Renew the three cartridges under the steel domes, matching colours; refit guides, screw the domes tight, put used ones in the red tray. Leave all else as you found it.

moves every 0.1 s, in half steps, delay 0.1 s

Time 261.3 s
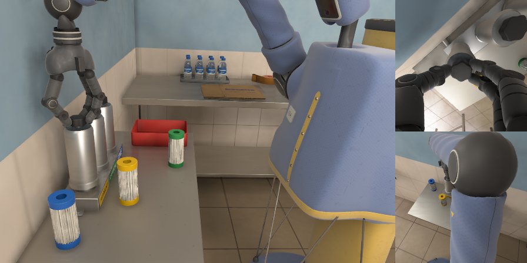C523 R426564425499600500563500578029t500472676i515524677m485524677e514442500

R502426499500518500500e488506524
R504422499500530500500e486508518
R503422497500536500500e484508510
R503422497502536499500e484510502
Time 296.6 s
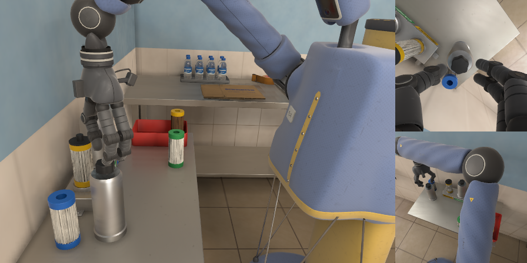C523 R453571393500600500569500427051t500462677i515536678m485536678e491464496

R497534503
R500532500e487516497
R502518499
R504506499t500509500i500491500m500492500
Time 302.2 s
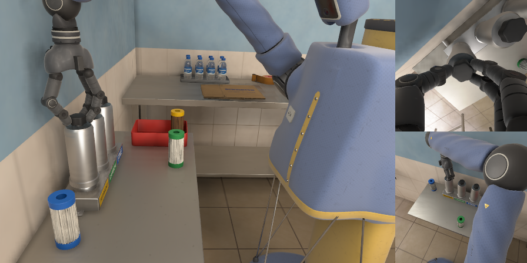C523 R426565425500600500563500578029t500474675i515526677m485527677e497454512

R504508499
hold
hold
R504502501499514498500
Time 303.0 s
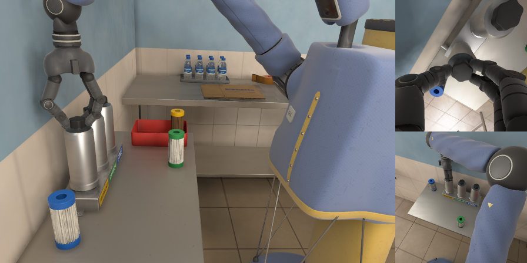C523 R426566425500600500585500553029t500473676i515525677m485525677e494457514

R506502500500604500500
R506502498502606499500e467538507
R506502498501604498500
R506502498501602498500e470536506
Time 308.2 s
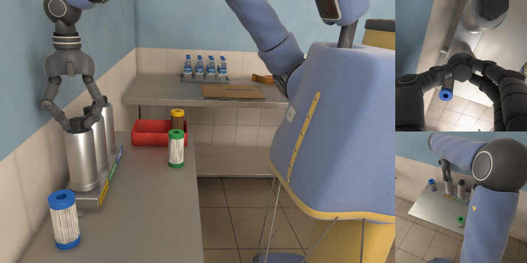C523 R426567425500600500598500521029t500473676i515525677m485525677e502451509

R504498499502606499500
R506498498502604499500e462534512
R506498498502604499500
R506498498502606499500
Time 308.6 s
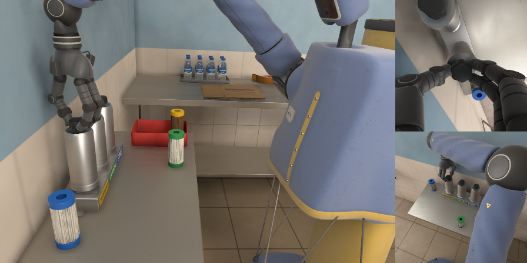C523 R426568425500600500589500454029t500473676i515525677m485525677e496455513

R504498499502606499500e466536511
R503498497500604500500
R505498497502604501500
R503498497502604499500e470536506
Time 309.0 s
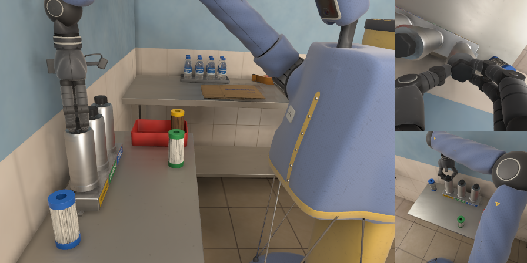C523 R426568425500600500530500405029t500473676i515525677m485525677e489463518

R503498497500602500500
R503498497500600500500
R503498497502598499500e477530500
R501498498502598499500
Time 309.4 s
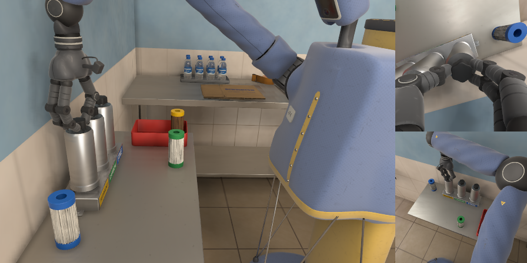C523 R426568425500600500456500410029t500473676i515525677m485525677e483470521

R501498498502600499500
R501498498500600500500e480530501
R501498498500598500500
R502498499500594500500t500523491i500483494m500485495e484524500
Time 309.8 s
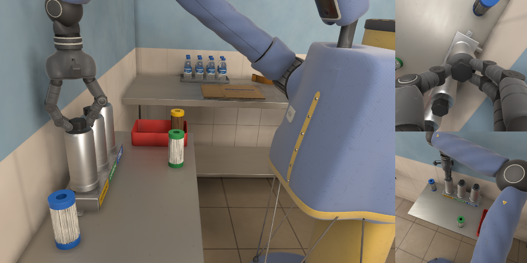C523 R426568425500600500407500464029t500473676i515525677m485525677e479475522

R500498500499562504500t500509497i500493498m500494498
R502496499501518510500t500499500i500501500m500501500e506490507
R502496499502466508500t500498500i500502500m500502500
R502498499503424503500t500498500i500503500m500503500e515476496
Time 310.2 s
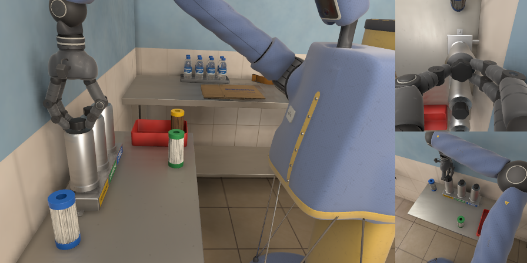C523 R426568425496600500400496496033t500471676i515526678m485526677e478477523

R501500498504404501500t500497500i500504500m500504500
R501496498504400501500t500496500i500506500m500505500e518476491
R502496499504402501500t500495500m500505500
R504496499504402501500t500498501m500504501e518476491
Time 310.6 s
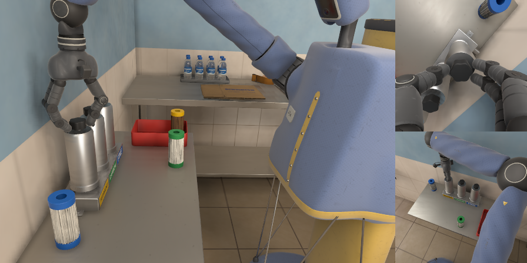C523 R426568425495600500427496432042t500467676i515531678m485530677e482471522

R501498498504400501500
R503498497504398501500e523474486
R502498499504398501500
R504496499506398500500e527472483
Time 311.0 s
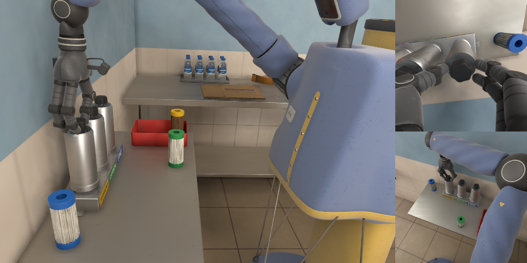C523 R426568425495600500494499400045t500465677i515533678m485533678e487465520

R502496499506398500500
R501498498504396501500e525472479
R501498498504396499500
R504496499504398501500
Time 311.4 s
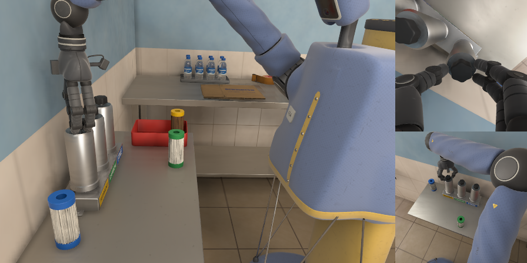C523 R426568425495600500566503425045t500465677i515533678m485534678e493458517

R501496498504398501500e531472475
R501496498504396501500
R503498497504396501500
R502498499504396501500e532478471
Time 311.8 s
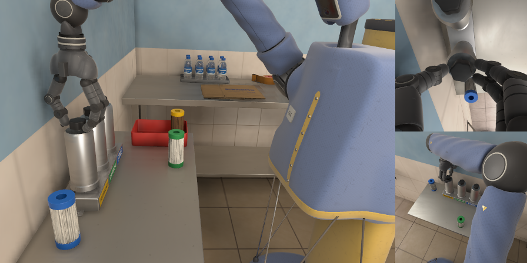C523 R426568425495600500600505504045t500465677i515533678m485534678e502450511

R502498499504398501500
R503496497504398501500t500502500m500499500
R501496498503424497500t500510500i500492501m500491500
R501498498502466491500t500511500i500489501m500488500
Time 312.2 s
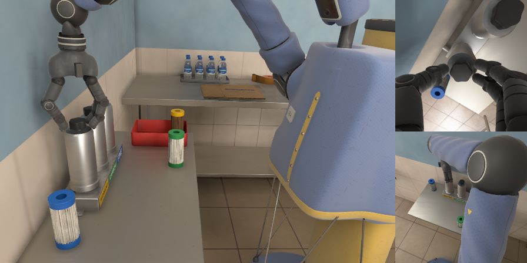C523 R426568425496600500577504564044t500466677i515533678m485533678e508446506

R499498498500494492500t500502500i500490500m500494500e481516497
Rt500506497i500498498m500498498
Rt500517493i500492496m500490496
R504498499500500500500t500527488i500485493m500483493
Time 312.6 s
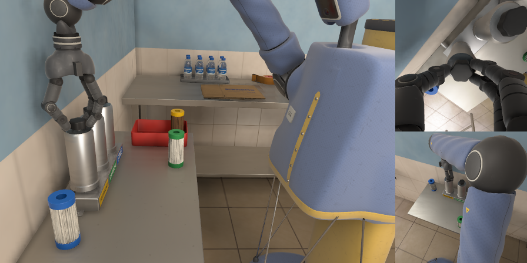C523 R426568425500600500571500570033t500471677i515526678m485526678e508446504

Rt500527489i500484494m500482494
Rt500529488i500482493m500480493
R504496501500528500500i500482494
R504496501500570500500
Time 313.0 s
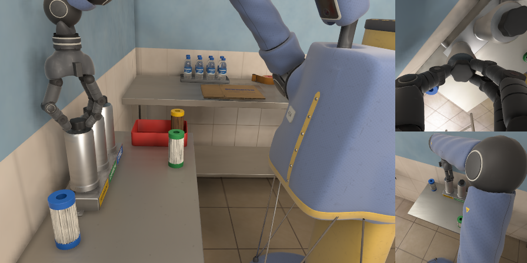C523 R426568425500600500573500569030t500473676i515525677m485525677e507447504

R504496501502598499500
R504498499502606499500
R506496498502606499500e461532518
R506496498500606500500
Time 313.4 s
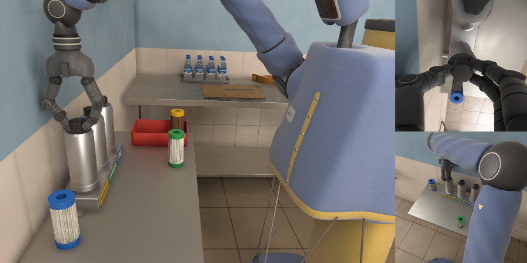C523 R426568425500600500600500505030t500473676i515525677m485525677e500452510

R506498498500606500500
R506496498502606499500e464536513
R505496497502606499500
R505496497502606499500e465536509
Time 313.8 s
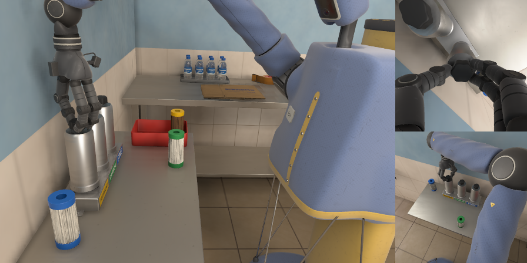C523 R426568425500600500574500433030t500473676i515525677m485525677e493458515

R503498497500606500500
R503498497500606500500e469536508
R503496497502604499500
R503496497502602499500
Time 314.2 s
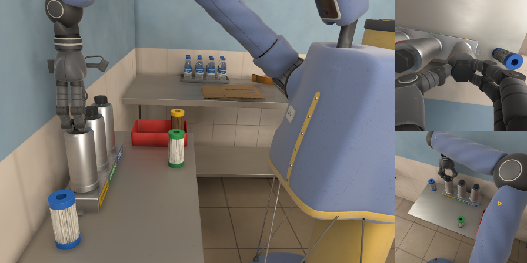C523 R426568425500600500506500400030t500473676i515525677m485525677e487465519

R503496497500600500500e471534508
R501496498500600500500
R501496498502600499500e477530500
R501496498502602499500
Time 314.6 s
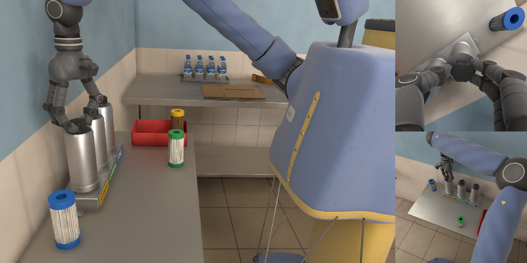C523 R426568425500600500436500423030t500473676i515525677m485525677e481472521

R501496498501602502500e480530501
R499496498501600502500
R500496500501588502500t500519493i500488496m500487496e485522500
R500496500500550506500t500504499i500497499m500497499e497500505
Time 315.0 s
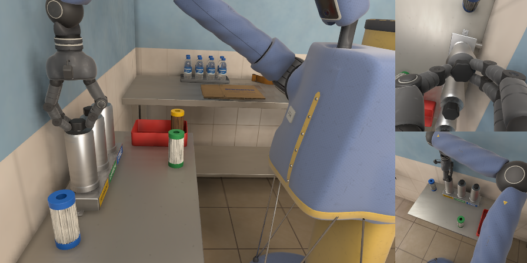C523 R426568425500600500401500486030t500473676i515525677m485525677e477477522

R502496499501504510500t500499500i500501500m500501500e508486508
R502496499502454508500t500498500i500503500m500503500
R500498500503418503500t500497500i500504500m500504500e515478496
R500498500504404501500t500496500i500505500m500504500
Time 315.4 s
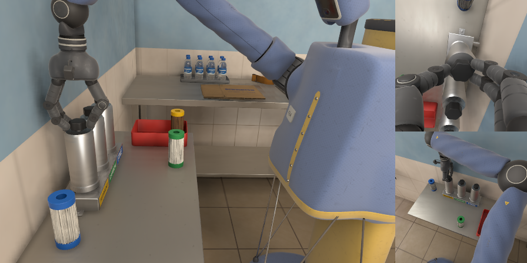C523 R426568425495600500403495476035t500470676i515527677m485527677e478475523

R504496499504402501500t500496500m500504500e518476491
R503496497504402501500i500504500m500503500
R504498499504402499500i500502501m500503501e519476487
R502498499506400500500
